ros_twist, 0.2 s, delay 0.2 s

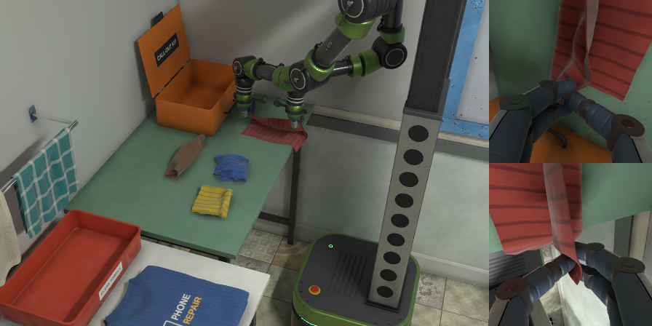R 330 -108 77, 0 -51 -86, 0 -86 51, 0, tips 0 -3 145, 12 5 147, -12 3 148. L 527 -106 79, 0 -51 -86, 0 86 -51, 0, tips 0 2 144, 12 -3 147, -12 -2 146. Base. Camera -161 1843 1401, 27 -75 -60, -94 -35 1

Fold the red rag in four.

right_twist: {linear: {x: -0.002, y: 0.032, z: -0.041}, angular: {x: -0.09, y: -0.02, z: 0.00}}
right_gripper: {position: 0.000}
right_thumb: {thumb_x: 0.000, thumb_y: 0.000, thumb_z: 0.000}
right_index: {index_x: 0.000, index_y: 0.000, index_z: 0.000}
right_middle: {middle_x: 0.000, middle_y: 0.000, middle_z: 0.000}
left_twist: {linear: {x: -0.001, y: 0.032, z: -0.040}, angular: {x: -0.08, y: -0.02, z: 0.00}}
left_gripper: {position: 0.000}
left_thumb: {thumb_x: 0.000, thumb_y: 0.000, thumb_z: 0.000}
left_index: {index_x: 0.000, index_y: 0.000, index_z: 0.000}
left_middle: {middle_x: 0.000, middle_y: 0.000, middle_z: 0.000}
cmd_vel: {linear: {x: 0.000, y: 0.000}, angular: {z: 0.00}}
